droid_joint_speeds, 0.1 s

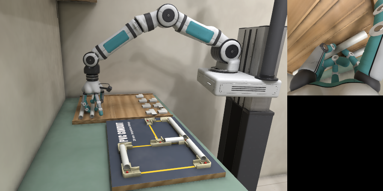R joints -8 58 67 0 54 -5, 729 92 30, 0 0 -100, 97 23 0, 28, tips 0 -9 147, 111 -36 130, 17 23 147, -17 23 147, 20 6 93. Torso joints 728. Base. Camera 468 1035 387, 1 -96 -28, -100 -1 3

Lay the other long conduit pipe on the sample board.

[0.00, -0.07, 0.04, 0.00, 0.03, 0.00, 0.92, 0.000, 0.000, 0.000, 0.000, 0.000, 0.000, 0.000, 0.000, 0.000, 0.000, 0.000, 0.000, 0.000, 0.000, 0.000, 0.001, 0.000, 0.000, 0.00]
